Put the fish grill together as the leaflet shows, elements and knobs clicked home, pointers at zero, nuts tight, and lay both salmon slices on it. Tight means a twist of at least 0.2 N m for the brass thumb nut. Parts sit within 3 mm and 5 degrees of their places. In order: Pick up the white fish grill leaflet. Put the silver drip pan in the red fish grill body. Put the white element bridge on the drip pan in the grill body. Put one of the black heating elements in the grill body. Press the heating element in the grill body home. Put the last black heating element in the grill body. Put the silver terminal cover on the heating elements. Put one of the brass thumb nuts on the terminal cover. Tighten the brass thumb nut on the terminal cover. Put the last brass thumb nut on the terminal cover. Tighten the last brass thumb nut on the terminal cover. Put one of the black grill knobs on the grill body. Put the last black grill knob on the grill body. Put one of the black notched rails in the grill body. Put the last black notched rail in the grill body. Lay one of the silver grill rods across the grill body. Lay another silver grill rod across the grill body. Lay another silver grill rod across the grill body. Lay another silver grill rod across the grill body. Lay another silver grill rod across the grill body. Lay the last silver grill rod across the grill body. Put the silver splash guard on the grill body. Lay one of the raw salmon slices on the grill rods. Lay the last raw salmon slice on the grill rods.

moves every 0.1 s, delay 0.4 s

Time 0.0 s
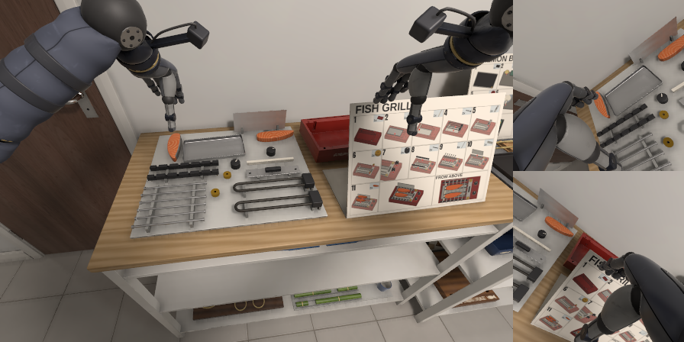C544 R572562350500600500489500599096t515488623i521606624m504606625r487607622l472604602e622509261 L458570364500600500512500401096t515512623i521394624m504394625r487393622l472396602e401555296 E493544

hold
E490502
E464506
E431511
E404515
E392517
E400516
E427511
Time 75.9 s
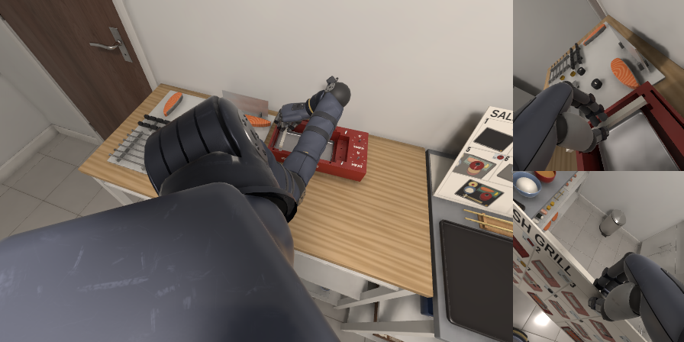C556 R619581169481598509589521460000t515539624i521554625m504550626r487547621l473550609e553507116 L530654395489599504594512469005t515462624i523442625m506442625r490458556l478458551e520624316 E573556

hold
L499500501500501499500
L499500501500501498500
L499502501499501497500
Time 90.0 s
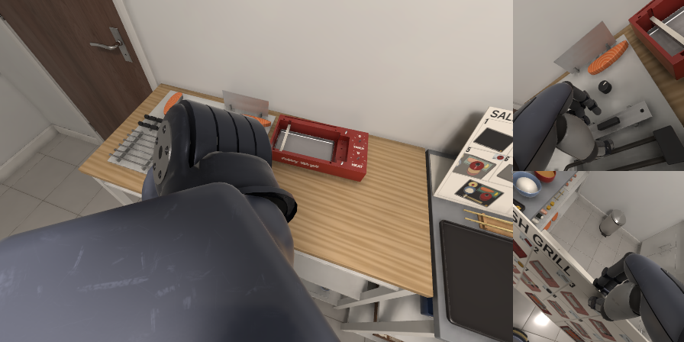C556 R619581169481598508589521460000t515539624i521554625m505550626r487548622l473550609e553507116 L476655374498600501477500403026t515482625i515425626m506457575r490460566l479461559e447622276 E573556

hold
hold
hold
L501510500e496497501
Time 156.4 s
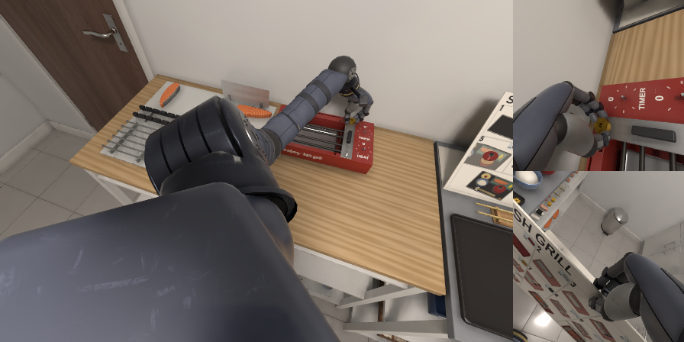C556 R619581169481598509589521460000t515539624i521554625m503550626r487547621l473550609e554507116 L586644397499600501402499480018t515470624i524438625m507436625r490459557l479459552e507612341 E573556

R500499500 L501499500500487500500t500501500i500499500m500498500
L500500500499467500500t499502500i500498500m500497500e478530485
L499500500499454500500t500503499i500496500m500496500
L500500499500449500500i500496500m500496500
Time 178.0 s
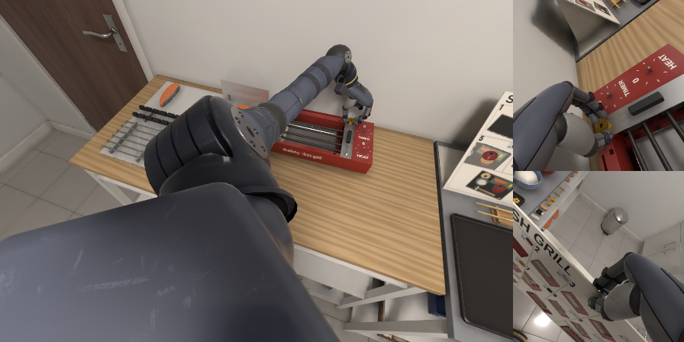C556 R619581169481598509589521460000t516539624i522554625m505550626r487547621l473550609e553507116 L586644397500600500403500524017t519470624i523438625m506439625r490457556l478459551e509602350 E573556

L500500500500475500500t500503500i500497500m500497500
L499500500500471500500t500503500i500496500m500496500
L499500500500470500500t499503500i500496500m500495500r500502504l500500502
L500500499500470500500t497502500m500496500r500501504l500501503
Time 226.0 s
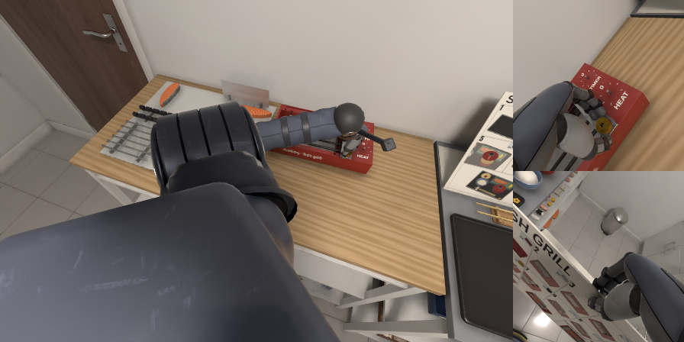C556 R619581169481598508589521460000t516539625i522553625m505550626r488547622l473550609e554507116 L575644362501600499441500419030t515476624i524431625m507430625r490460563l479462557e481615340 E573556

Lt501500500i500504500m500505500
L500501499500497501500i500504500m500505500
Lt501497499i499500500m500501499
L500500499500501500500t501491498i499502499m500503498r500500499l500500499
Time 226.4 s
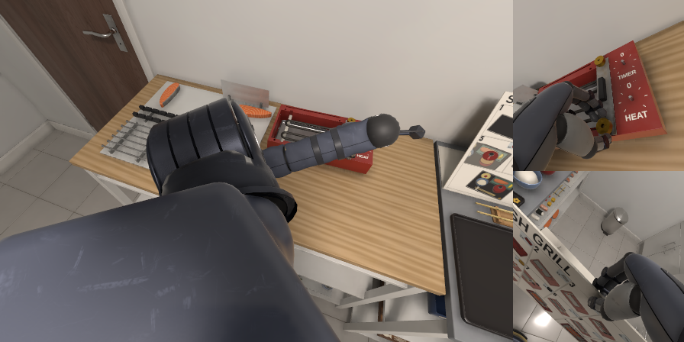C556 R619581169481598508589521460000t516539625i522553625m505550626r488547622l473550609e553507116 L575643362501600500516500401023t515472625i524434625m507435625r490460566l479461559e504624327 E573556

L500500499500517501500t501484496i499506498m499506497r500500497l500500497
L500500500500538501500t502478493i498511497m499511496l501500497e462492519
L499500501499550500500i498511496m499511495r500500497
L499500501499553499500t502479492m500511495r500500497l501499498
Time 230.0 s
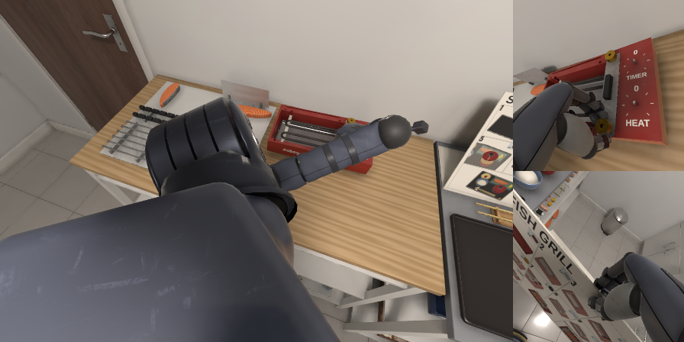C556 R619581169481598508589521460000t516539625i521554625m503550626r488546621l473550609e554507116 L575644362500600500521500402019t515471624i524438625m506437625r490460566l479461559e507626320 E573556

L499500500500541500500t502480493m500509496r500500497l500500498
L500499500500542499500
L500499500499542499500r500499497l500499498
L500499500500529499500
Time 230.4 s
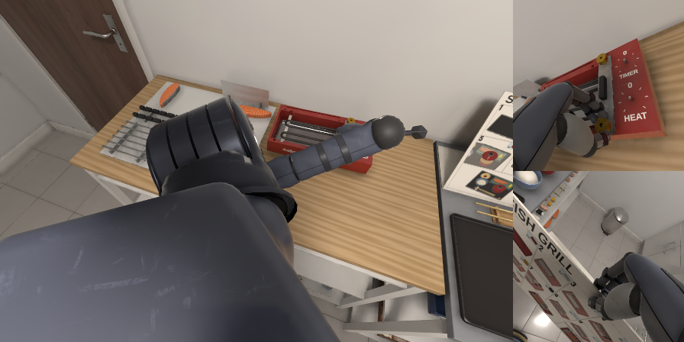C556 R619582169481598509589521460000t515539625i521554625m503550626r488546621l473550609e553507116 L575644362499600500492500400016t515469624i525438625m506437625r490460561l479461555e496625326 E573556

L500499500500512499500
Rt499516493 Li497511496r499499499l500499499
hold
L500499500500500500500
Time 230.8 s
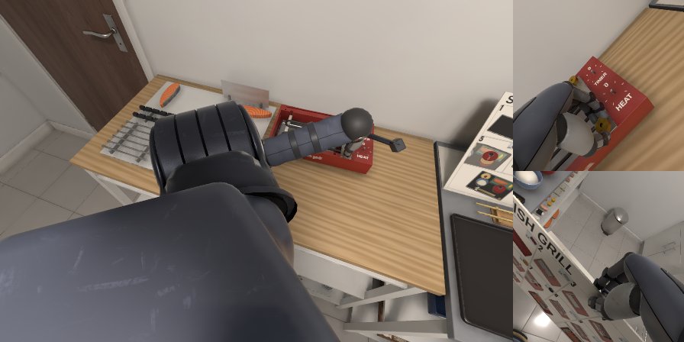C556 R619581169481598509589521460000t515539625i521554625m503550626r488546621l473550609e554507116 L575644362500600500440500420016t515469624i525438625m506437625r490460558l479460553e484621333 E573556

L500499500500512500500r500498499l500499499e491490511
L500500500500530500500
L499500500500540500500
L499499500500541500500
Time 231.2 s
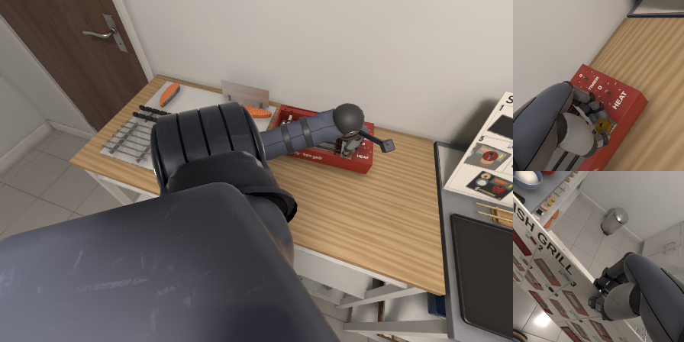C556 R619581169481598509589521460000t515539624i521554625m503550626r488546621l473550609e553507116 L575644362500600500432500426017t515469624i524438625m506437625r490459557l478459552e481619334 E573556

Rt498516494r500500501 L500499500500541500500
L500499499499541499500t499481493i498512496e501476520
L500499499499529499500
Rm502493496r500499499 L500499499500513499500
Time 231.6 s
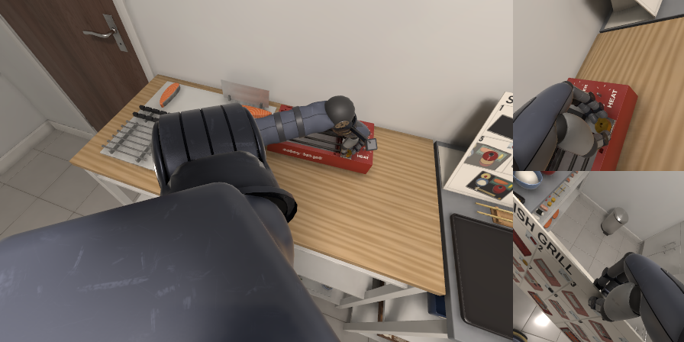C556 R619581169481598509589521460000t515539624i521554625m503550626r488546621l473550609e554507116 L575644362500600500410500457017t516469624i524438625m506437625r490457556l478458551e475611342 E573556

Lt496480493m500508497
hold
Rm500494497 Lt495480493
L500499500500511500500
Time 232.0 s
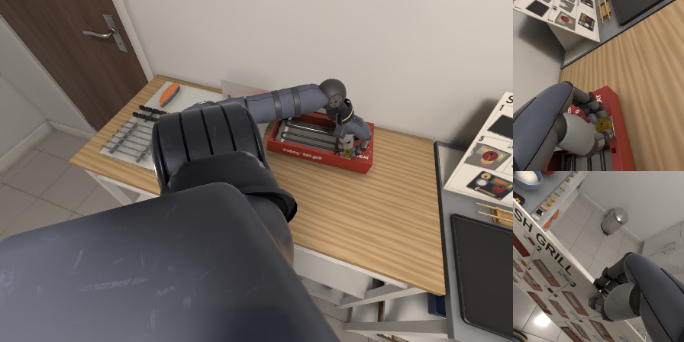C556 R619581169481598508589521460000t515539624i521554625m503550626r487547622l473550609e553507116 L575644362500600500401500510016t519469624i523438625m506438624r490457556l478458551e474601350 E573556

L500499500500526500500
L500500500500534500500t494480493
L500500500500535500500
L500499500500526500500t492480492m500507497
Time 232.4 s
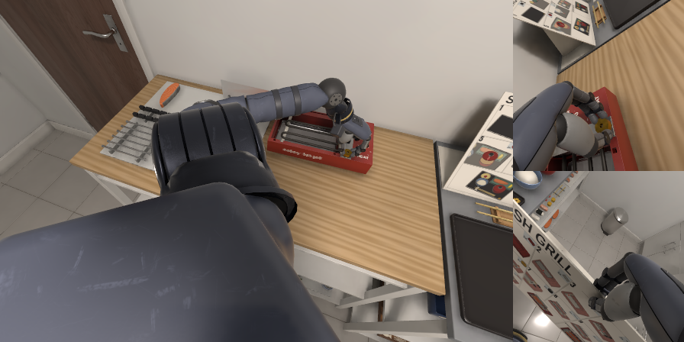C556 R619581169481598509589521460000t515539624i521554625m505550626r487546621l473550609e553507116 L575644362500600500401500513016t519469624i523438625m506438625r490457556l478458551e474601351 E573556

hold
Lt489480492
L500499501500501500500
hold
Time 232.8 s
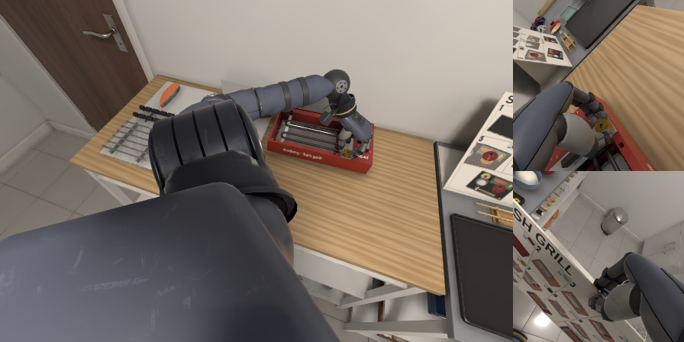C556 R619581169481598509589521460000t515539624i521554625m504550626r487547621l473550609e554507116 L575644362501600500416500555016t520469624i523438625m506439625r490457556l478458551e481599354 E573556

Lt494484494i499510496
L500500501500497500500t495492498i499504499m501503499
L500500501500492501500t500501500i500499500m500499500
L500500501500483501500t500502500i499498500m500498500
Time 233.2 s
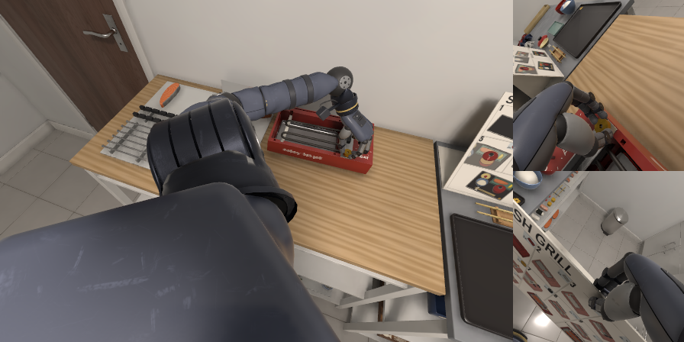C556 R619581169481598509589521460000t515539624i521554625m504550626r487547621l473550609e554507116 L575644361501600500422501563015t520468624i523438625m505438625r490457556l478458551e484598354 E573556

L500500501500473500500t500503500i500497500m500497500
L500500500500469500500t499503500i500496500m500496500e480503494
L499500499500468500500t499503500
L499500499500467500500t498502500i500496500m500497500r500501502l500501501
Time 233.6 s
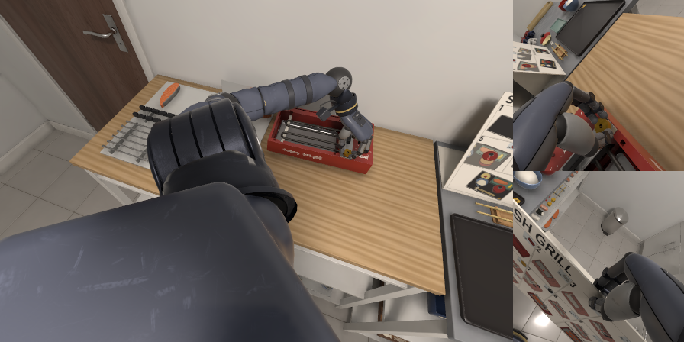C556 R619581169481598509589521460000t515539624i521554625m504550626r487547621l473550609e553507116 L575644362500600500419500558017t521469624i524438625m506437625r490457556l478458551e482598354 E573556

L500500500500467500500t497502500r500502506l501502505
L501500500500467500500t496502500r500501504l500502504e498519485
L500500500500467500500m501499500r500503504l501502504
L500500499500467500500r500502504l501502503
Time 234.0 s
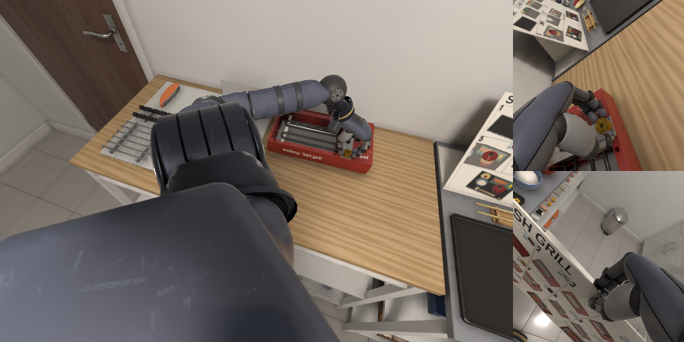C556 R619581169481598508589521460000t515539624i521554625m504550626r487547621l473550609e554507116 L575644362500600500401500517025t520473624i524433625m506433625r490457556l478458551e474599352 E573556

Rt498516494r501498499 L500500499500467501500t499499500i500501500m501501500r500501505l501501504
L500500500500468501500t499496500i500504500m500504500
L500501500500468501500r500499502l500499502
L500500499500477500500t499497500i500504500m500504500
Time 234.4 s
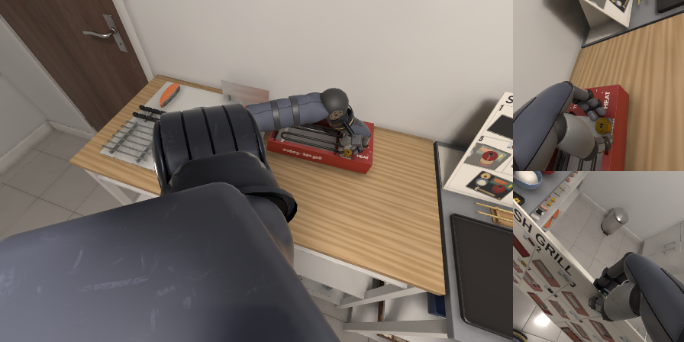C556 R619582169481598509589521460000t515539624i521554625m504550626r487547621l473550609e553507116 L575644362500600500406500467029t516475624i524431625m506431625r490459561l478460555e473606346 E573556

L500500499501491501500t500497500i500505500m500504500
L499501500501498501500m500499500
Lt501500500i500501500m500501500
Lt501491498i499504499m500504499r500500498l500500499
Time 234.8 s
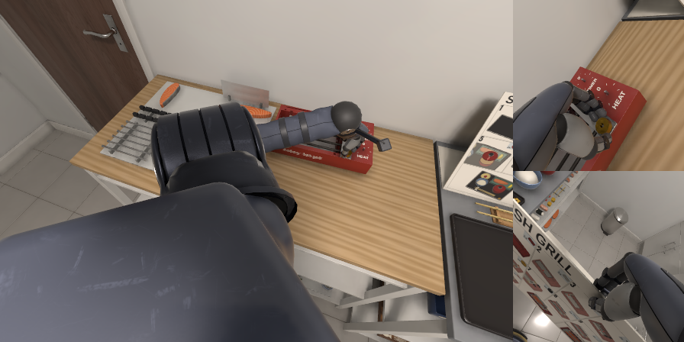C556 R619581169481598508589521460000t515539624i521554625m504550626r488546621l473550609e553507116 L575644362501600499433500426024t515473624i524434625m506434625r490460566l479461559e480616338 E573556

Lt501489497i499505498m500506498r500500497l501500497
L500500500i499506498r500500497
Lt501489497i499507498m499506498r500500497l501499497
Lt501487496r500500497
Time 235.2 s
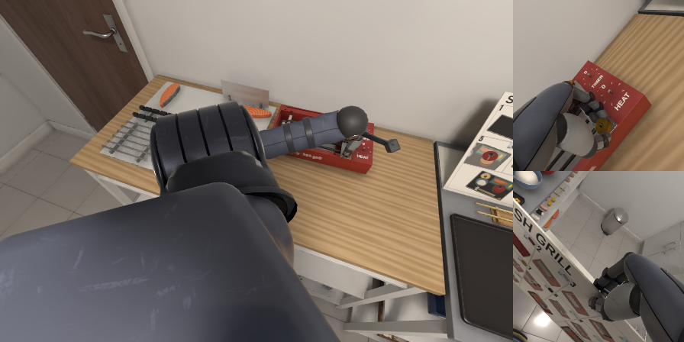C556 R619581169481598509589521460000t515539624i521554625m504550626r488546621l473550609e553507116 L575644362501600500439501420021t515472624i524436626m506435625r490460566l479461560e482618336 E573556

Li499507498m500506498r500500497l500500498
Lt501486496i499509498m500507498r500500497l500500498
Lm500507497l500500498
L500500500500509500500r500499497l500499498
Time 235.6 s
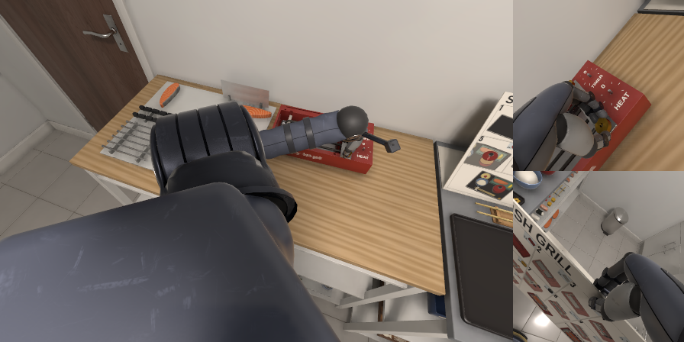C556 R619581169481598509589521460000t515539624i521554625m504550626r488546621l473550609e553507116 L575644362500600500439500421018t515470624i524437625m506437625r490460563l479461557e482618336 E573556

L500500500499522500500
L499500500499528500500
L499500500500529500500t500484495i498508497r499499499l500499498
L500500499500521500500t498483495i498509497m500507498
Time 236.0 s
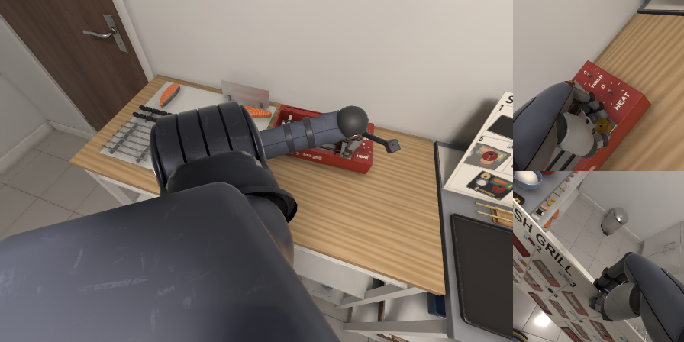C556 R619581169481598509589521460000t515539624i521554625m504550626r488546621l473550609e553507116 L575644362500600500439500421018t515470624i524437626m506437625r490460559l479460554e482618336 E573556

R500499499 Lt495482494i498511496m500508497r500499499
L501500499500502499500t494480493i498512496m500509497r500499499
hold
Lt494480493i498510497r500499499
